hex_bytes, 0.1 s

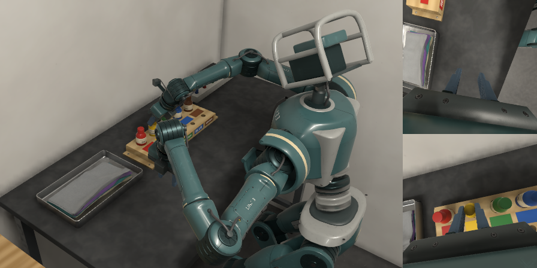R -142 937 1378, -44 84 32, 58 -1 82, 23. L -63 860 975, -4 96 26, 82 18 -54, 38. Base. Camera 1031, 2 58 81, 100 -4 0

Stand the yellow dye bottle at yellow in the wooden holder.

80080080080080080094F800800800800800800A6D800800800
